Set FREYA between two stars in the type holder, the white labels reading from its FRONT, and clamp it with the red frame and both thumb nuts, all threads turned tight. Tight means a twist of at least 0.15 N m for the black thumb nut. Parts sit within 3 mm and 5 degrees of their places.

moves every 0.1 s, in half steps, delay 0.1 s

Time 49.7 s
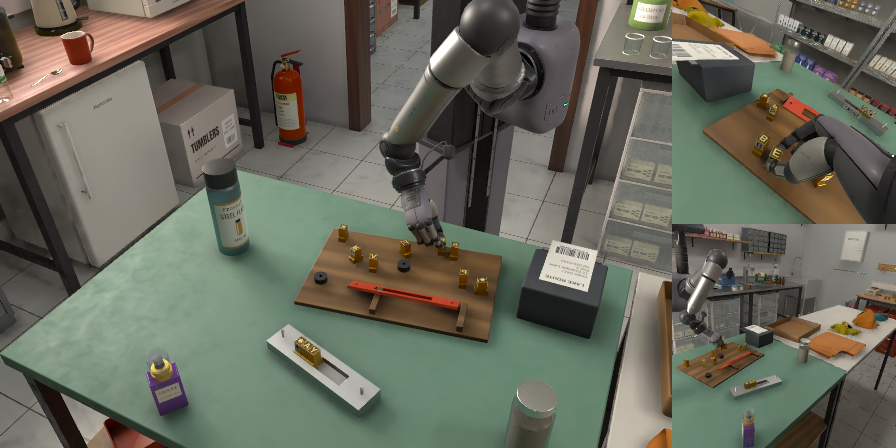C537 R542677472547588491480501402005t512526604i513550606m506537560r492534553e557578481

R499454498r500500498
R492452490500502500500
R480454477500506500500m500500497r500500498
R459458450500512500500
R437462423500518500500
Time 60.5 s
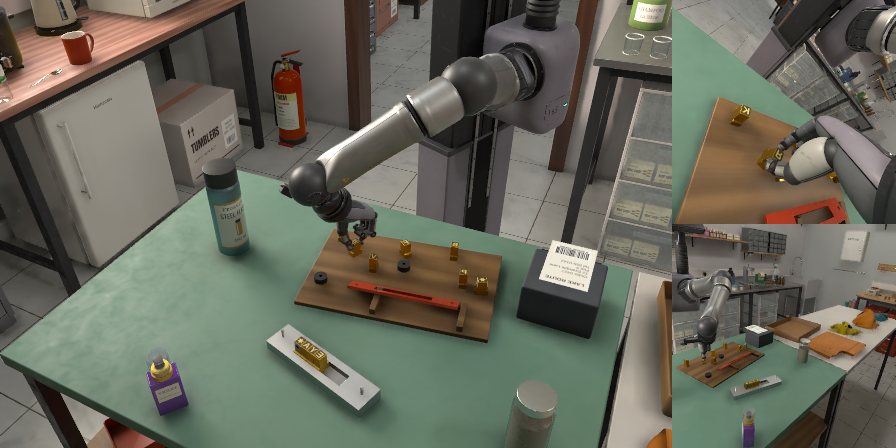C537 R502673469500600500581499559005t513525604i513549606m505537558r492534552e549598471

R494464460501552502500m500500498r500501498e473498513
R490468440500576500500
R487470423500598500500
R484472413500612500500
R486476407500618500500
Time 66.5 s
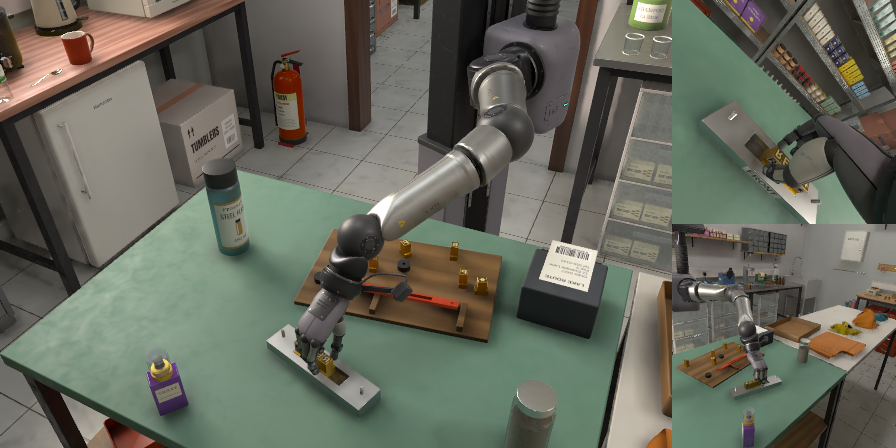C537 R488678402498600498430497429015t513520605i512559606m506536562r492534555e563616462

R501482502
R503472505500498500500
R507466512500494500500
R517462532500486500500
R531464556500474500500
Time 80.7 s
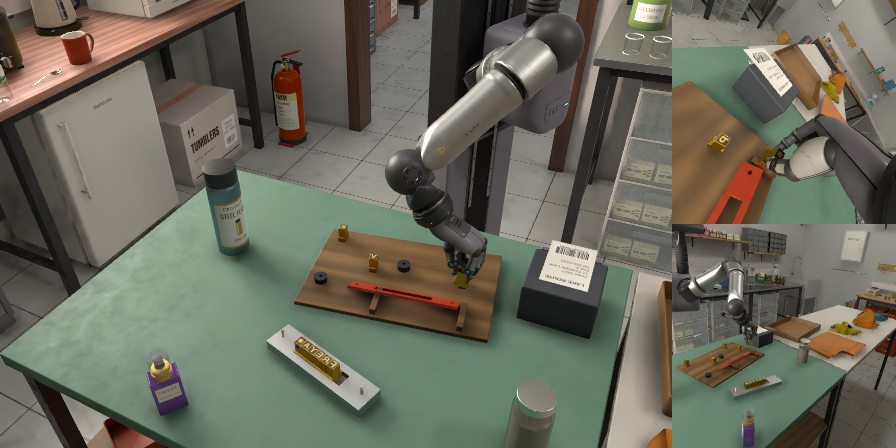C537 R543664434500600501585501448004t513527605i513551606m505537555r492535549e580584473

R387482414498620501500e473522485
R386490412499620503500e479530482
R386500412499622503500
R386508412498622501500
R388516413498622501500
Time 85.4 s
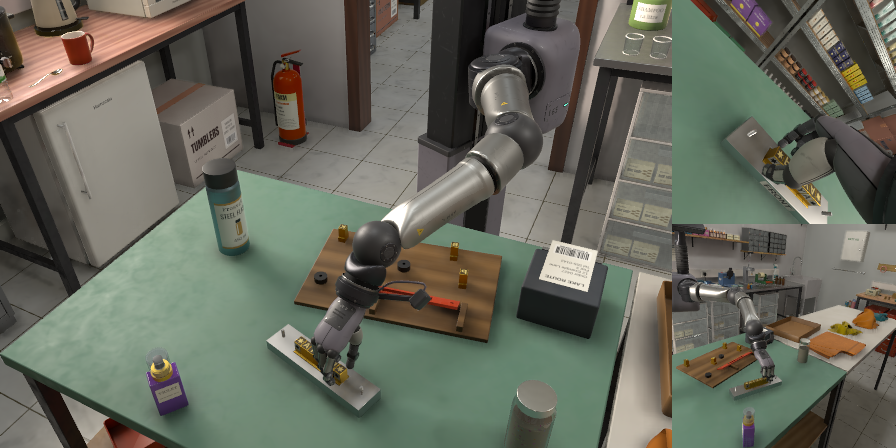C537 R494678397498600499431498427017t513519604i513560605m505536561r492534554e567619461

R501494502m500500501
R501488502
R501480502
R501472502
R502468504
R502470504
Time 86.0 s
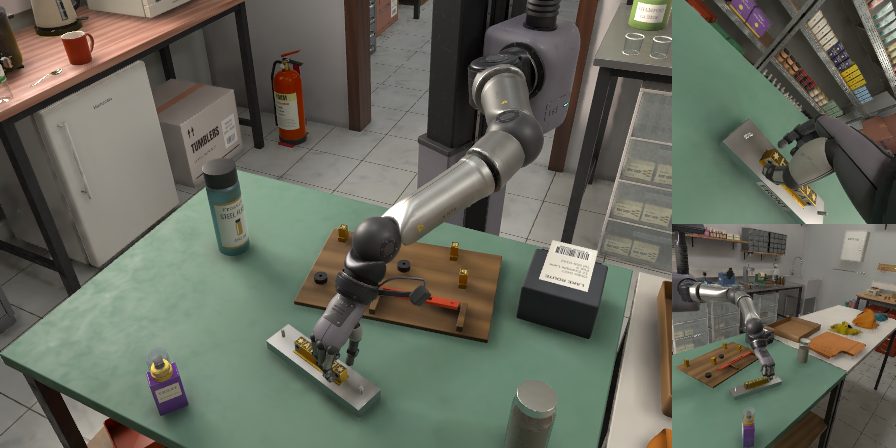C537 R494675397498600499431498427017t513519604i513560605m505536562r492534555e567618461

R501478502
hold
hold
R501496502
hold
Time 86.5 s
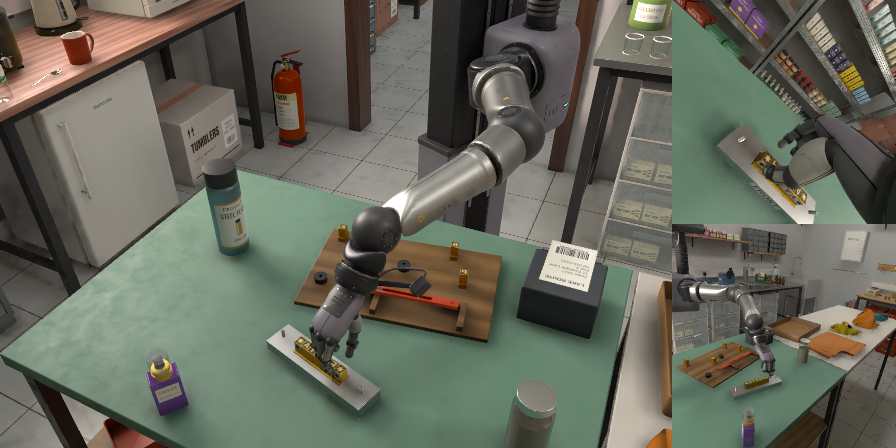C537 R494671397498600499431498427017t513519604i513560605m505536562r492534555e567616461

hold
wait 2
Rt500497501i500504501
Rt500488502i499514502
Rt500478501i500523500
Rt500475498i500524497
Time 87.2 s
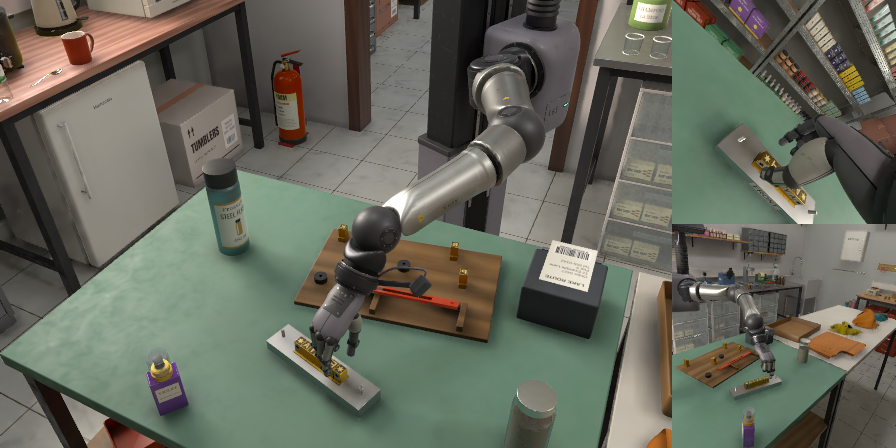C537 R494671397498600499431498427029t513512606i512569607m505536562r492534555e567616461

Rt500482497
hold
hold
hold
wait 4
R507498508499498503500t500509500i500490499
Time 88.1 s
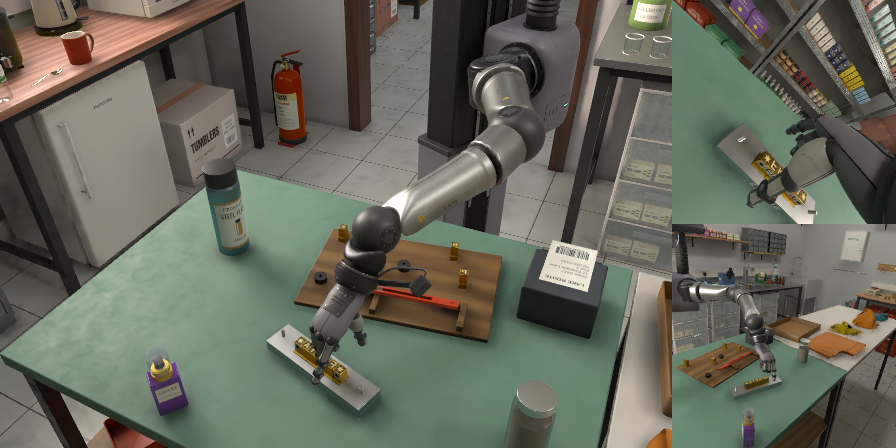C537 R494671397498600499431498427061t512490603i512589604m505536562r492534555e567616461

R511498517497496504500t500513496i500483490
R529500541490488508500t500515489i500484487
R544500567485482510500t500512487i500491489
R563502593483476514500t500504498i500499500
R569502610481474515500t500501498i500499499e587442521
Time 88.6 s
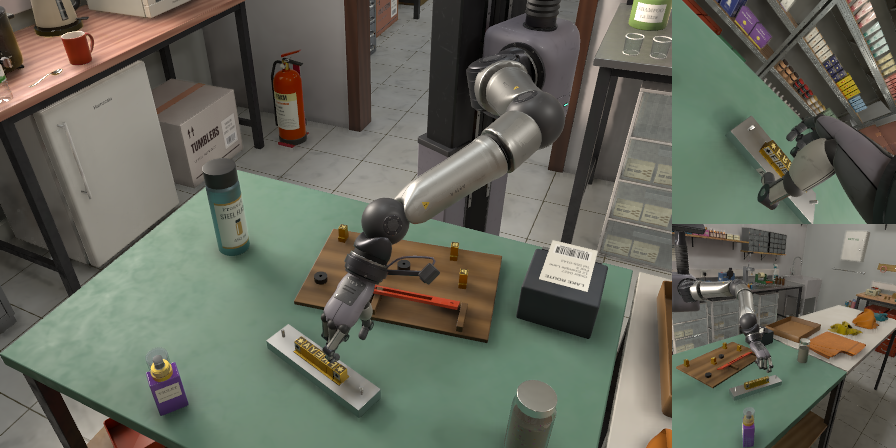C537 R499671403495600492437491423033t513508593i513569592m505536562r492534555e574610462

R576504622477470517500t500501499e595482516
R580506634472466520500t500503498i501496497m500500499r500500499e598516512
R581504636469464519500t500504499m500500497r500500497e583530509
R577502629469466519500t500501498i500501500m500500501r500500501
R561504603475470513500m500500501
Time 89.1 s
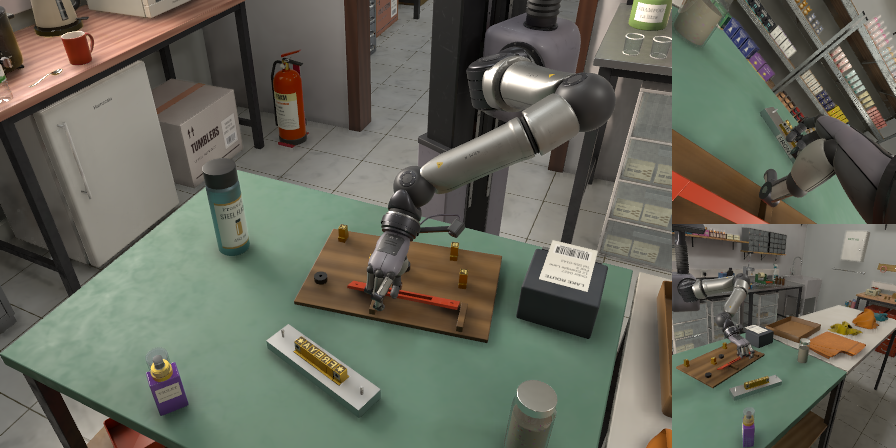C537 R515673429487595472458469415028t513511593i513566591m505537560r492534553e593605466

R544508572482478510500t500499498r500500502
R526516543
R513526520496494500500
R505530509
R502532504
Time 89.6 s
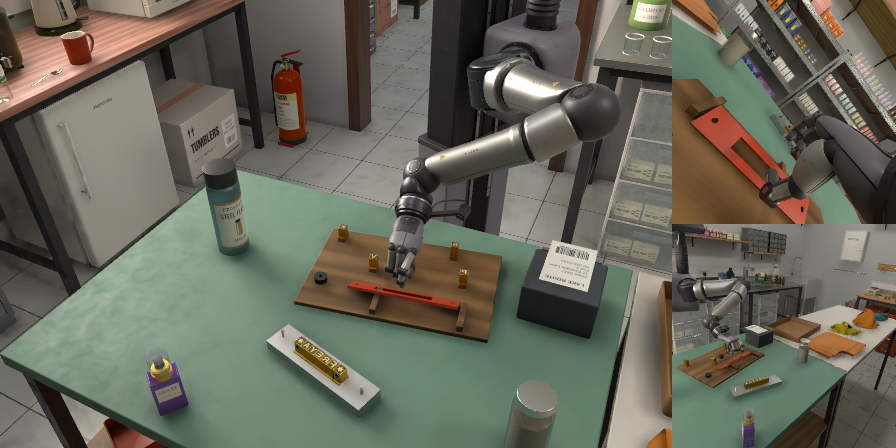C537 R523676440485591461470458414030t513510591i513569591m505536562r492534556e597610465

R501524502
R501516502
hold
hold
hold
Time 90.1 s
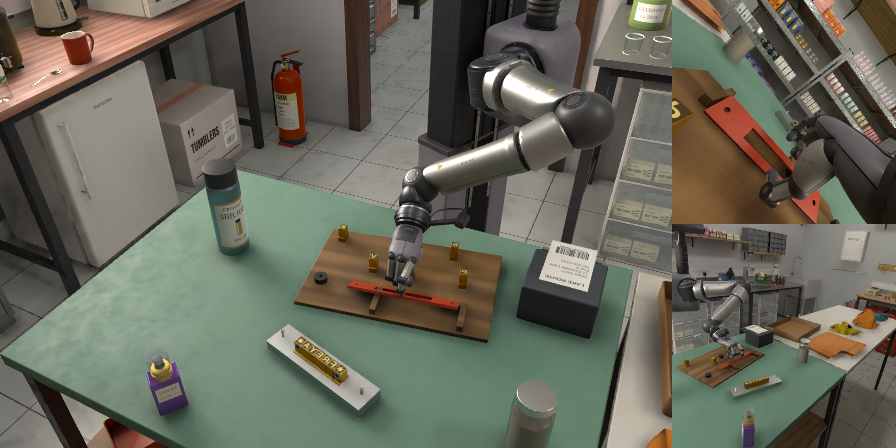C537 R523680441486591461470458414030t513510591i513569591m505536562r492534556e594612464

hold
R502500499
R502502499
R502506499
R500510500
R501514502
R501514502
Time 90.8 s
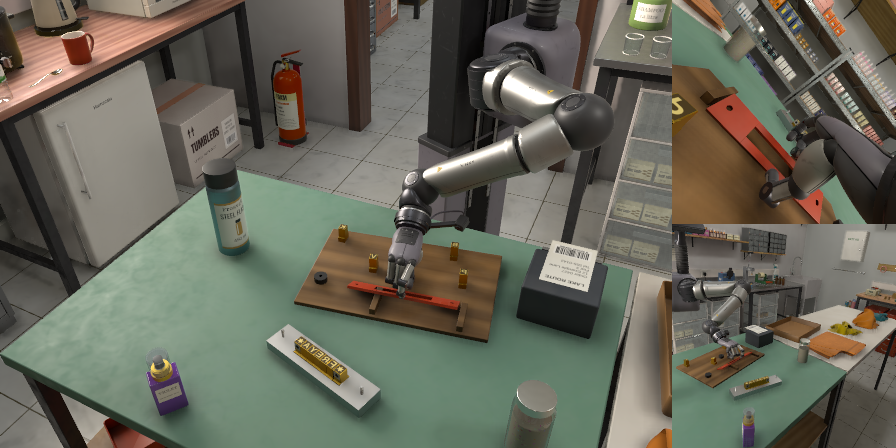C537 R522681440486591461470458414030t513510591i513569591m505536562r492534556e594613464

R501512502
R501510502
hold
hold
hold
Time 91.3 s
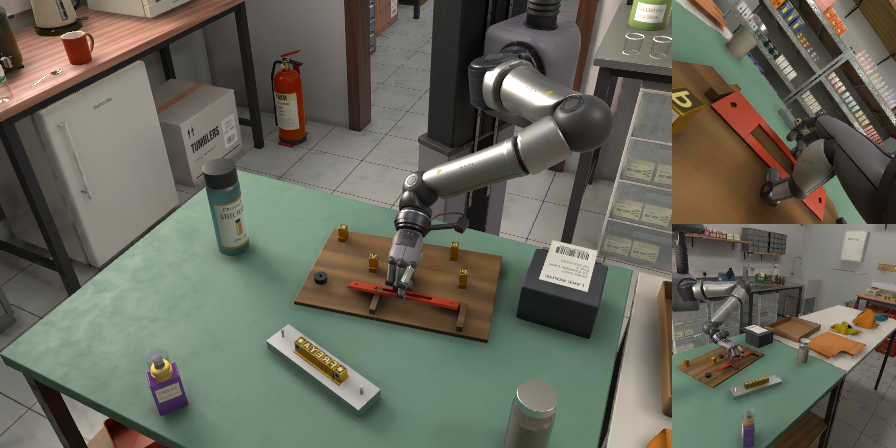C537 R523682441486591461470459414029t513511591i513569591m505536562r492534556e594614464

Rt501504500i501495500
hold
Ri500495500
Rt500504500i500495500
Ri500495500
Ri500495500
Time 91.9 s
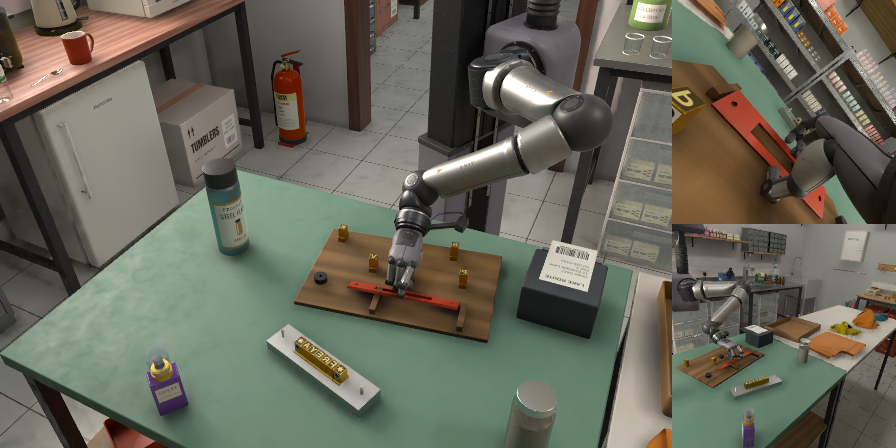C537 R523682441486591462470459414024t514513591i514563591m505536562r492534556e594614464

Rt500504500i500501500
Ri500502500
Rt500501499i500497499
Rt500504499i501494499m500500498r500500498
Ri501494499m500500497
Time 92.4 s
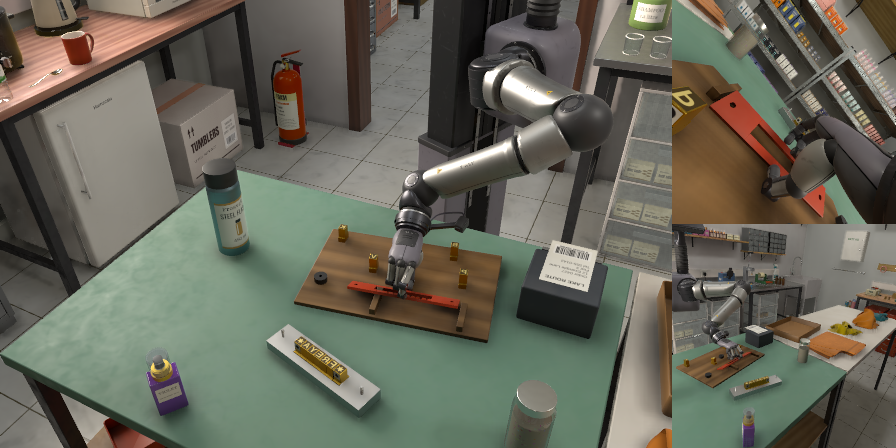C537 R523682441486591462470459414021t513515591i514561591m505536562r492534556e594614464

R500506496r500500497
R500504496t500505498i501494498m500500497
R500502496498498501500t500506498i501493498r500500498
R501500497m500500497r500500498
R501496497
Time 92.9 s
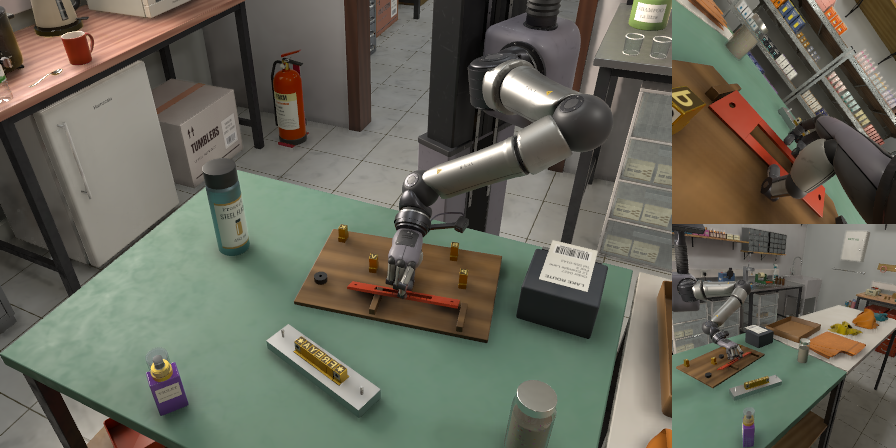C537 R523682441486591461470459414021t514515591i514560591m505537558r492534552e594614464

R501492497m500500497r500500498
R501488497
R502484499m500500498r500500498
R501482502
R502480504e506498503
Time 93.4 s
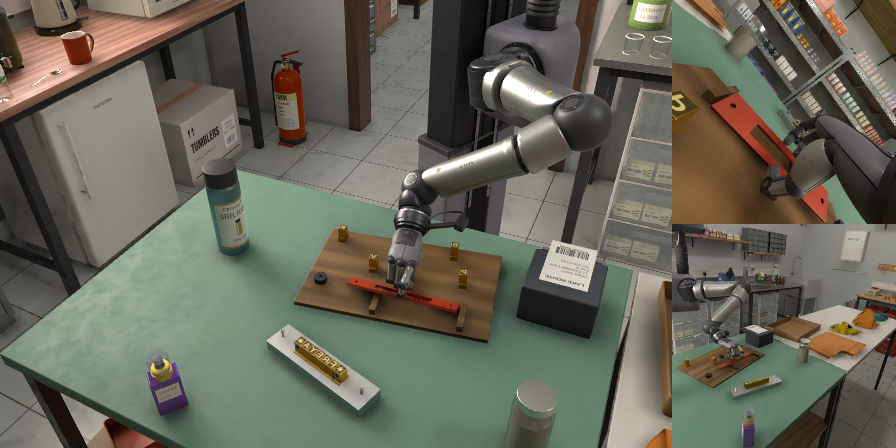C537 R522681440486591461470459414020t514515591i514560592m505537554r492534550e594613464

R501476502m500501499r500501499
R501470502
R500462500
R493458492502504499500r500501499
R481456478505508497500
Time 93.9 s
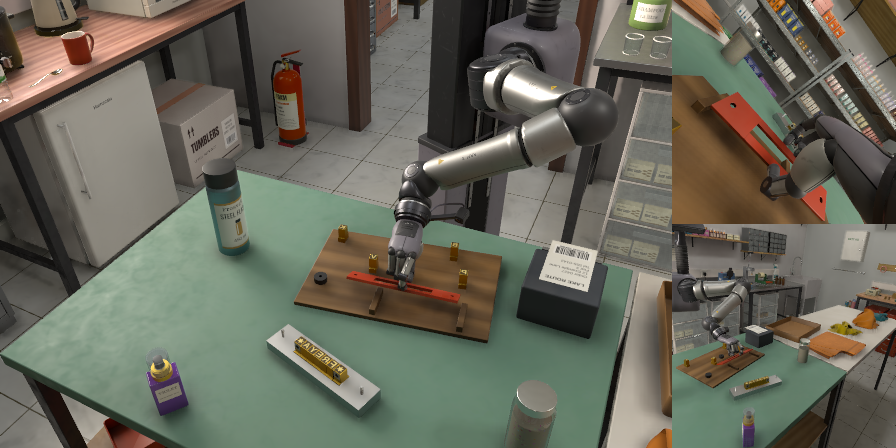C537 R522676440486591461471458414021t514516591i514560592m505538553r492535548e596611465

R460458456513514495500
R437458432520522491500e479468503
R416464409527528487500e452468496
R401472394530534484500e427470492
R395486387532536483500e399484487
